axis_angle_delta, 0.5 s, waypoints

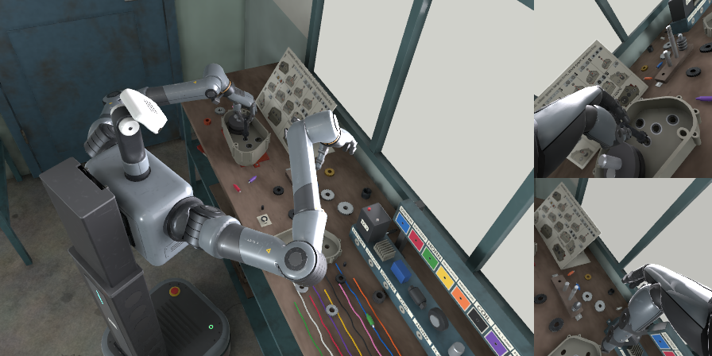R 517 -300 352, 0 0 -100, 100 0 0, 96, tips 17 -13 122, 29 106 124, 6 107 125, -18 107 121. L 623 157 148, 4 -5 -100, -72 69 -6, 5, tips 16 -36 123, 25 -58 124, 6 -56 124, -14 -42 56. Base. Camera -339 -763 1303, 51 42 -75, 68 -74 5

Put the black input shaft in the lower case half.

right position: -0.1 0.0 0.0
left position: -0.1 0.0 -0.7; rotation: 0.99 -0.15 -0.01 1.3; gripper: 0.0; thumb: 0.2 -1.6 -0.6; index: -0.1 0.9 -0.3; middle: 0.0 0.8 -0.4; ring: 0.0 0.0 0.0
